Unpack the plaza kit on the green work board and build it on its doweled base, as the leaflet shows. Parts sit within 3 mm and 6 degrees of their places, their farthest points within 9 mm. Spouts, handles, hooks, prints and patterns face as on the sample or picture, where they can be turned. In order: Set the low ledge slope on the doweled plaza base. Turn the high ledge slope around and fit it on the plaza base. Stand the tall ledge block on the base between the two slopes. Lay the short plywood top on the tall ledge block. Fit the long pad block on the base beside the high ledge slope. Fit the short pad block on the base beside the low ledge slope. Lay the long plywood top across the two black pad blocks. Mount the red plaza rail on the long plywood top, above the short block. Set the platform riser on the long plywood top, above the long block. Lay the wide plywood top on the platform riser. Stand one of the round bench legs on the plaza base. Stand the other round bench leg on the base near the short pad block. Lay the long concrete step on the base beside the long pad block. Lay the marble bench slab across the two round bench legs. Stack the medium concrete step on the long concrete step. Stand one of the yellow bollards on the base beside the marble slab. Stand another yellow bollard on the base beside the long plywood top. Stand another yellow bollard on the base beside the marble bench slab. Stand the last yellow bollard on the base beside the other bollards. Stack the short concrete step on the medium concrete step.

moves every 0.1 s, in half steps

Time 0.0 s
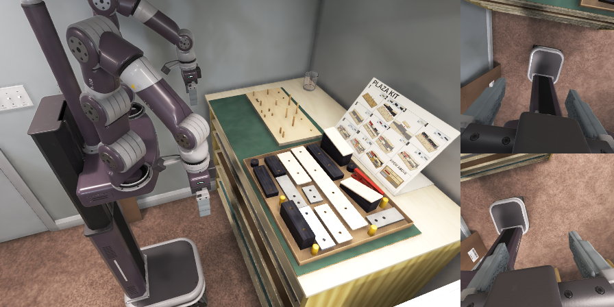C542 R476653375499600500528501404094e428553400 L458647503501600500528500404094e400552497

R498498502 L498500502
R498494502 L498494502
R498480500e500482500 L500480500e500482500
R498466500e502466498 L500466500e502466500
R500464500e504460499 L498464500e504460501
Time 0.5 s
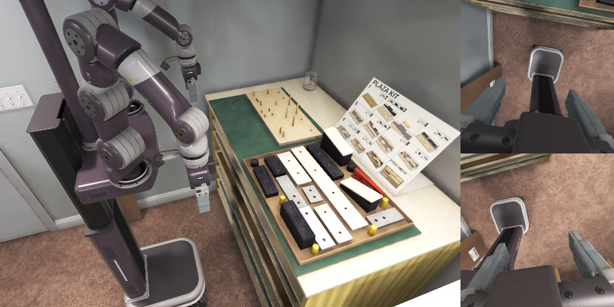C542 R476648375499600500528501404094e427549400 L458642503501600500528500404094e400549497

R500478502e502474498 L498476502e502474500
R498490502
hold
hold
hold
hold
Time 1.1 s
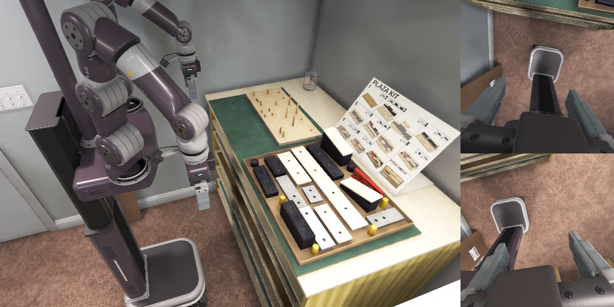C542 R476646375499600500528501404094e428546400 L458641503501600500528500404094e400546497

B501501495
B502502485
B504504474
B505507463
L500500502 B507509452
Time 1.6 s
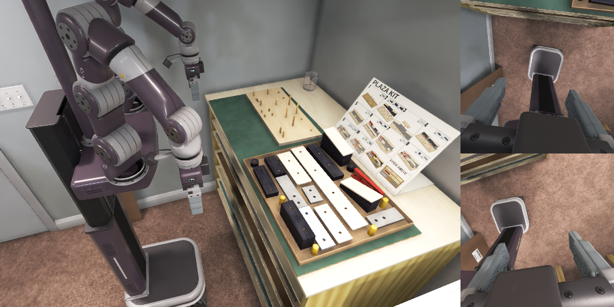C542 R471646371499600501521501402094e425546400 L463640500501600500521500402094e404546498

B508509443
B509510435
B510512429
B511513424
B512513421
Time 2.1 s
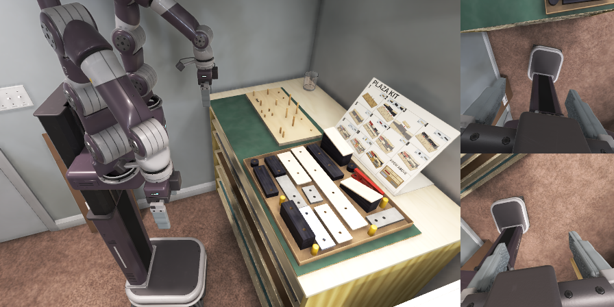C542 R454646361499600501497501400094e417546400 L477641488501600500497500400094e420546500

B512513419
B512513419
B512513421
B511512425
B510511430
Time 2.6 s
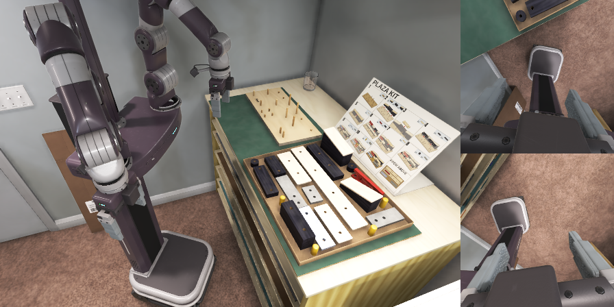C542 R432646354500600501469501405094e407546402 L490641470501600500468500405094e439546497

B509510437
B508510445
B506508454
B505506465
B504504476
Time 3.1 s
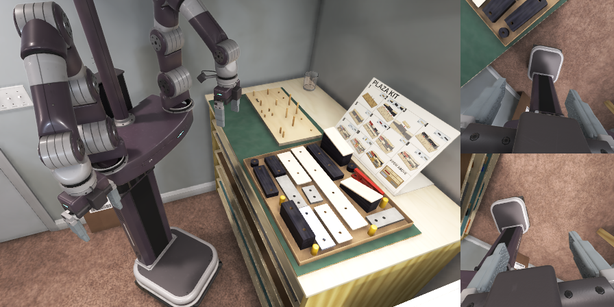C542 R416646353500600501451501413094e401546405 L496641456501600500451500413094e450546493

B502502487
B500502492
B500505486
B500509472
B500514457
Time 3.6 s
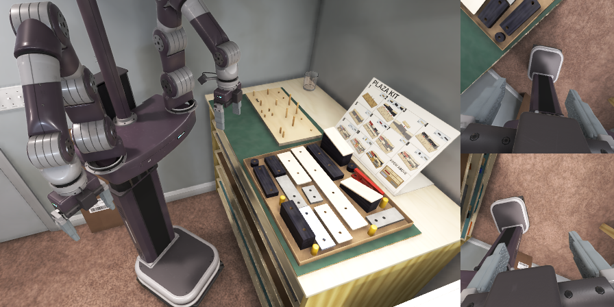C542 R410646354500600501446501416094e399546408 L496641451501600500445500416094e454546492

B500518445
B501522436
B501524429
B501525425
B502524424
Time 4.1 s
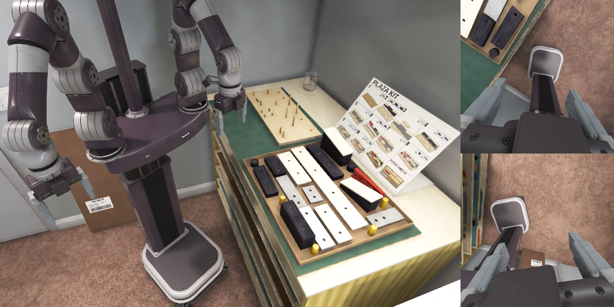C542 R392646367500600501427501431094e392546421 L498641441501600500427500431094e465546490

B502523428
B501522434
B500519442
B500515453
B500511466
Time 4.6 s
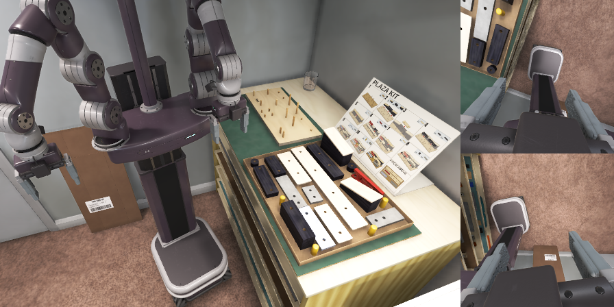C542 R376646382500600501414501450094e389546434 L497641430500600499414500450094e476546484

B500507481
B501506492
R498500498 B503513493
B504524488
B504528486
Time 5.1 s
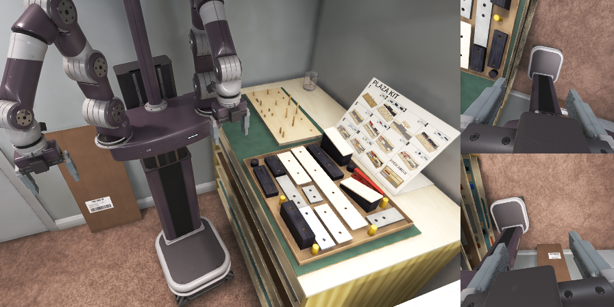C542 R375647386501600501411501454094e393546438 L498640428501600500411501454094e483546484

B503520491
hold
hold
hold
R484504496 L502500488498500500500 B500500500
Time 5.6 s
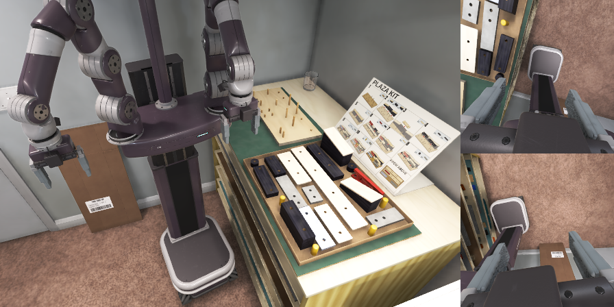C542 R382646389500600501410500456094e397546440 L505641429500600499410500456094e487546485

L541508491
L571512493496500501500
R515494506 L580516492494500501500
L582516491492500501500
L584518493492500499500
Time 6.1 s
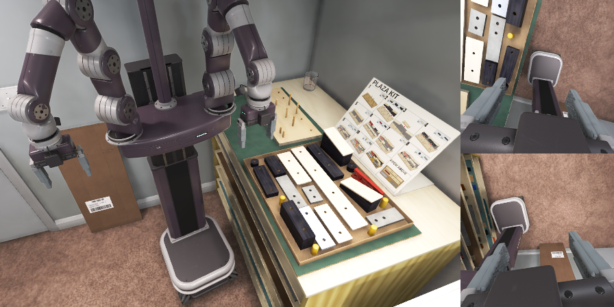C542 R382646389500600501410500455094e398546441 L520644426498600495410496456094e493547479

L591520500492500497500
L600522507493498495500
L610526520493498493500
L615528531493500493500
L610528541495500493500
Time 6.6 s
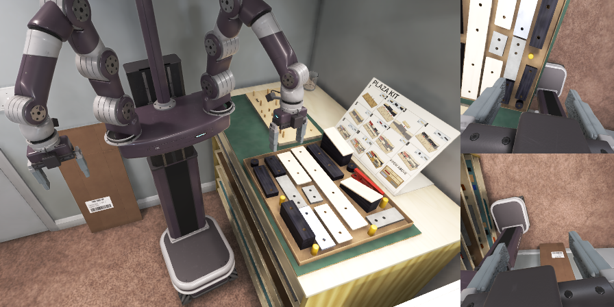C542 R381646389500600501410501456094e398546441 L546650429501599488410496456094e506551473

L601528545495498491500
L590526550495498491500
L580522551497498492500
L566520549499498492500
L553518543499498492500
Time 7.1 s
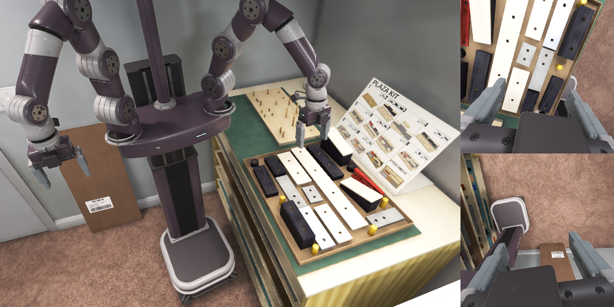C542 R381646389500600501410501456094e398546441 L569657441506599485411499455094e519556475

L533510526
L511502511
hold
hold
hold
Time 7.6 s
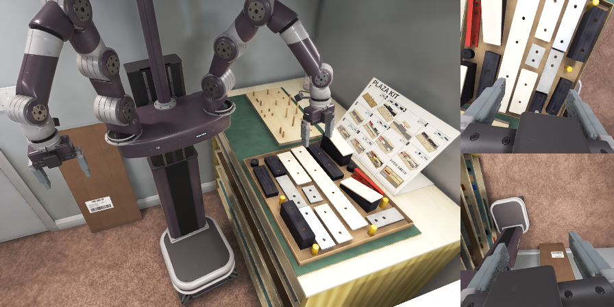C542 R381646389500600501410501456094e398546441 L574658444509598485411501454094e521557476

hold
hold
L498498502
hold
hold
hold
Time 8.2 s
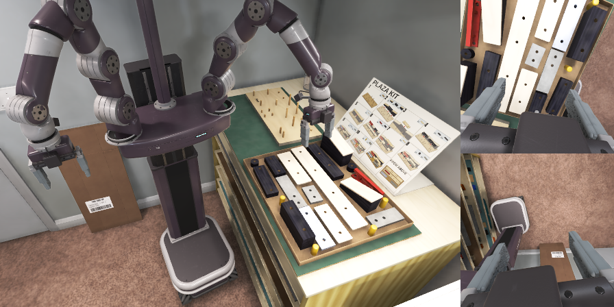C542 R381646389500600501410501456094e398546441 L574658444509598485411501454094e521556476

L505498525
L512498550
L515498569502500500500
L516498579
L515500589
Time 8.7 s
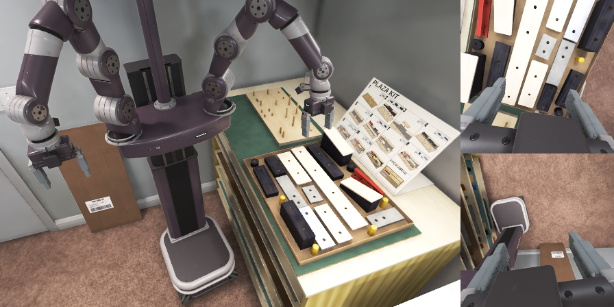C542 R381646389500600501410501456094e398546441 L577658459509599485411501454094e522556481

L510500596502500502500
L505500603
L500498607
L492498610
L484500609
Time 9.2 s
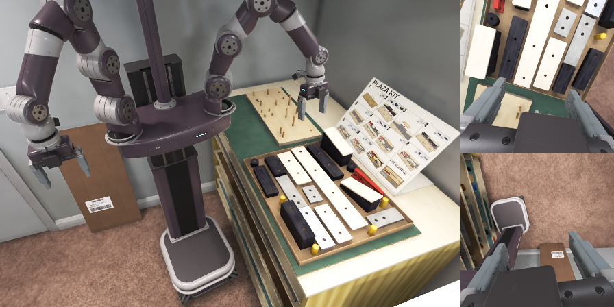C542 R381646389500600501410501456094e398546441 L578658487508599485411500455094e522555493

L478500606
L475500602
L470500593500500502500
L467500584
L466498574500500500500
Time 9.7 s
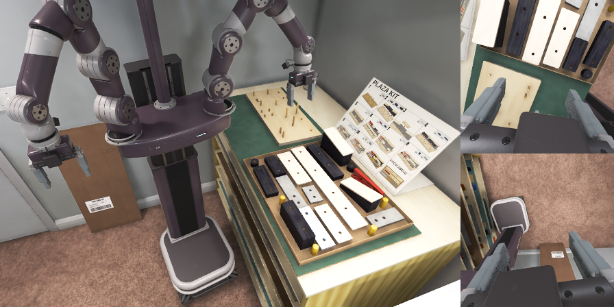C542 R381646389500600501410501456094e398546441 L571659511507599485411499455094e519555503

L467498566
L471498555
L474500543500500500500
L483500524
hold
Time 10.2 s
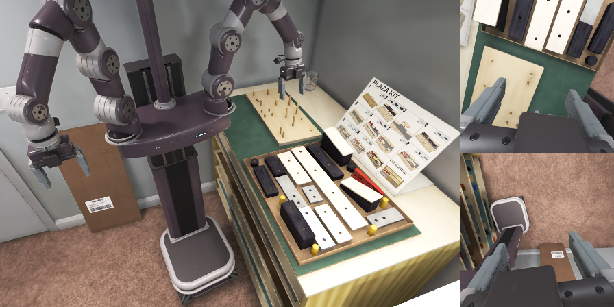C542 R381646389500600501410501456094e398546441 L565658523508598484411500455094e516554509

hold
hold
hold
hold
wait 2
L495506507493490495500
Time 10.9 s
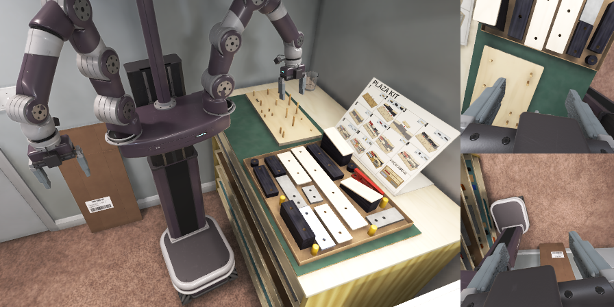C542 R381646389500600501410501456094e398546441 L565659523508598484411500455094e516554509

L490512517485476492500
L486516528481466487500
L483518538482460486500
L480518546482454484500
L481516550486452484500
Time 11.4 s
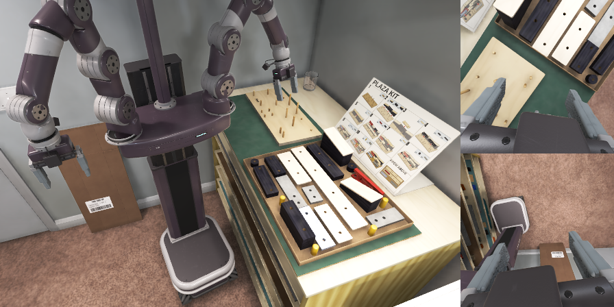C542 R381646389500600501410501456094e398546441 L561663531525593474429499430094e513556517

L482514548490458485500
L481510540493466489500
L487506524497480494500e490502517
Le499498508
hold
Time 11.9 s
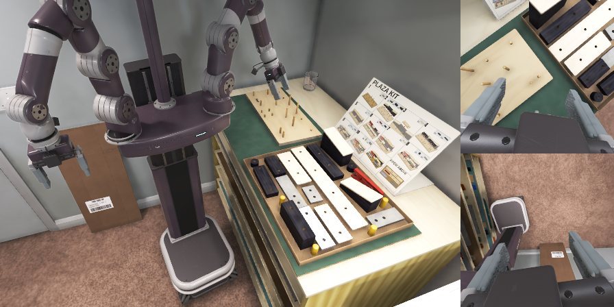C542 R381646390500600501410501456094e397545441 L558666540540589476449500414094e509558523

hold
hold
hold
B504499501
B516497504
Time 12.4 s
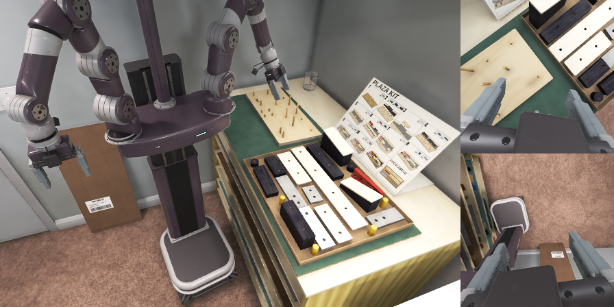C542 R381646389500600501410501455094e398545440 L558666540539589476448500414094e510558522

B532495507
B543494509
B545493509
B537494508
B521496505
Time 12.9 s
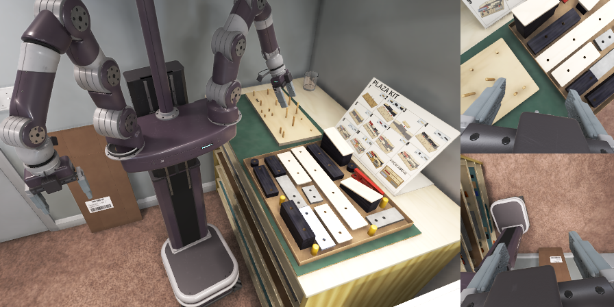C542 R391647366500600502412501453094e405545420 L563666521540589478451501413094e515558505

hold
L490500527498500500500
hold
hold
hold
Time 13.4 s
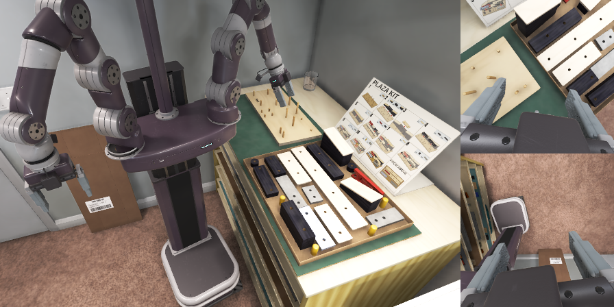C542 R390645370500600500412500453094e405545419 L562666525540589477451500413094e515558505

hold
hold
hold
hold
hold
